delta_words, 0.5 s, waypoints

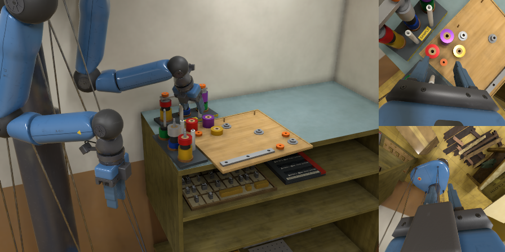R -203 684 915, 0 100 0, -35 0 -94, 30. L 8 677 1479, 24 88 41, 86 0 -50, 61. Base. Camera 808, -1 46 89, 100 1 0

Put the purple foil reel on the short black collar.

R right 0 L right 61 down 55 away 87 ccw 7 B500500500
